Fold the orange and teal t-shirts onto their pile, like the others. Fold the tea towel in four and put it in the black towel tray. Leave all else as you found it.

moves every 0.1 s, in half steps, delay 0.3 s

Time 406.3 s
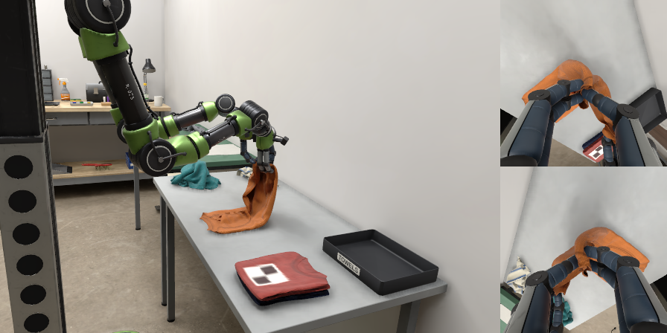C516 R522592571517597519459524412000t500491643i512508644m488508645e437565496 L510592598525597500593476472000t500506643i512492645m488493645e397565585

R409562463499510508500 L412562458495492505500
R419572465497510510500 L421572463495492507500
R426578469497508512500 L426578467493492509500
R428584470497508512500 L430584468493492511500
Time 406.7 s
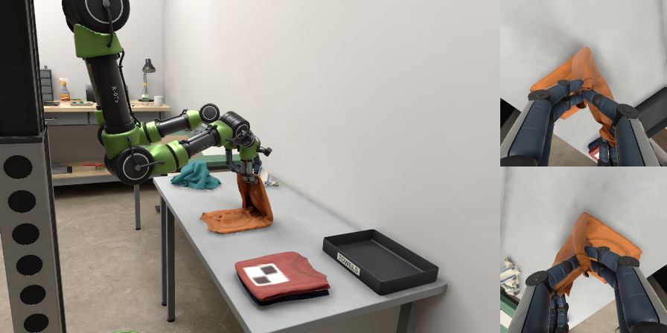C516 R507600565517597519454525415000t500491643i512508644m488508645e424568487 L495601591525597500594476477000t500506643i512492645m488493645e382568581

R430586470495508513500 L432586468493492513500
R438584473495508511500 L440584471495492511500
R447578478495506509500 L449580474497492510500
R453574481495506507500 L455574479497494508500
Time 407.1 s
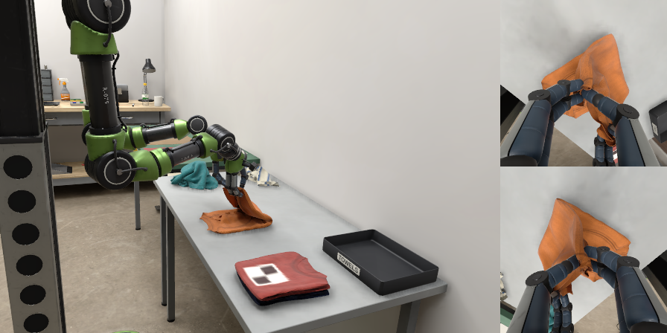C516 R495612560512598517448520417000t500491643i512508644m488508645e415569479 L484612586521598498596479482000t500506643i512492645m488493645e370569579

R458570483495506507500 L459570481499494508500
R466562486495504507500 L466562484499496510500
R475552489493502507500 L474552487501498510500
R485534494 L485534492501500508500
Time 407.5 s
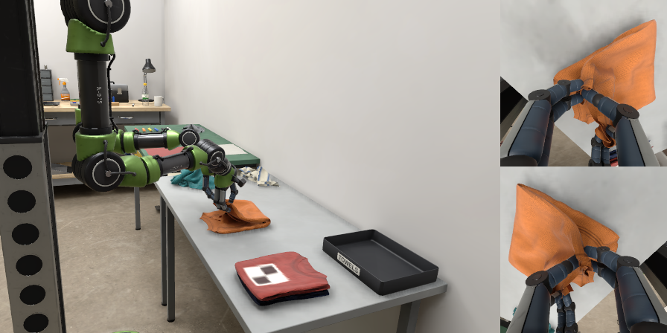C516 R486625556508599514444515418000t500491643i512508644m488508645e410569475 L475625582515599497598484487000t500506643i512492645m488493645e364569578

R492518497
hold
hold
hold
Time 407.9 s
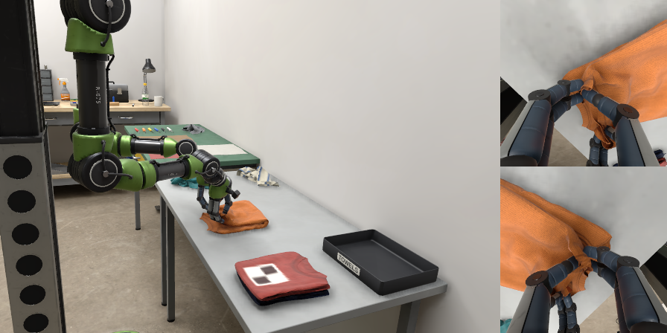C516 R482634555504599510442511419000t500491642i512508644m488508645e409569474 L471634580510599497599489488000t500506643i512492645m488493645e362569578

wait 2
R498504498498500502500 L502504500500500502500
R498508498496500502500 L504508500
R498510496 L508510499500500504500
R498510496496500500500 L508510497500500504500i500507498
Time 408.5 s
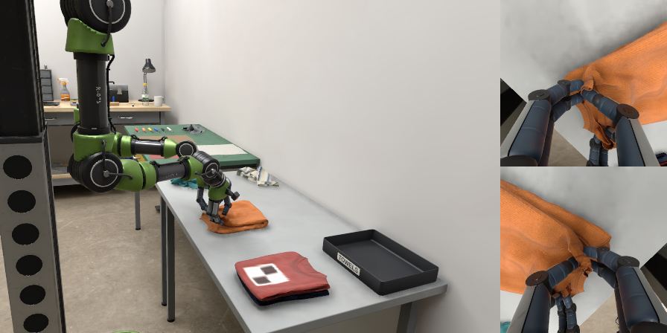C516 R482635554504599510442510419000t500491642i512508644m488508645e409569474 L471635580509600497599490488000t500506643i512492645m488493645e363569578

R497508494t500503499i500498499m500497498 L504508498t500497499i500504499m500502499
R495504493t500496501i500505501m500504500 L498504498t500505501i500498500m500496500
R495502493t500491503i500509502m500508501 L492502501t500512503i500491501m500490501
R493500491t500490503i500509502m500509502 L490500501t500510503i500493501m500492501
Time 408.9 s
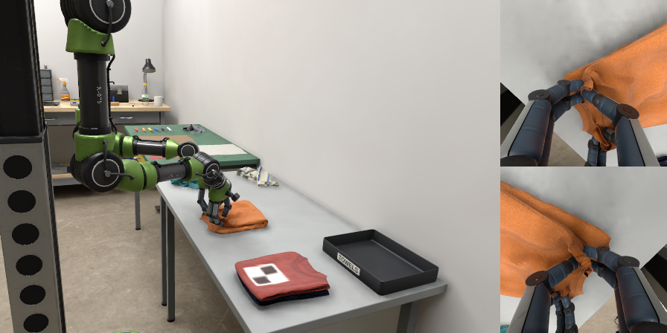C516 R481636554503600508442508419000t500491642i512508644m488508645e409569474 L472636580508600497599492488000t500506643i512492645m488493645e365569579

R493500493t500490502i500508501m500508501 L490498501t500511502i500490501m500490501
R493498493t500494501 L490498499t500505501i500495501m500495501
R493498493t500494500i500506500m500506500 L490498499t500507500i500493500m500493500
R493498493 L490498499t500504500i500496500m500496500
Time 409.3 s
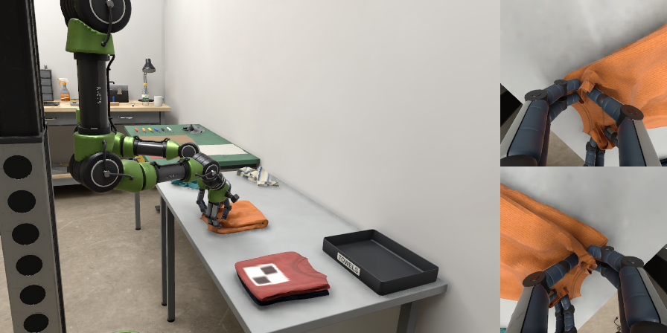C516 R481637553503600507442508419014t500484645i512515646m488515646e409569474 L471637580507600497599493488012t500515645i512486646m488486646e365569579

R493498493t500495500i500505500m500505500 L490498501t500506500i500494500m500494500
R495498493i500504500m500504500 L490498501t500503500i500496500m500496500
R495498493t500495500i500505500m500505500 L488498501t500506500i500494500m500494500
R493498491i500504500m500504500 L488500501t500503500i500497500m500497500
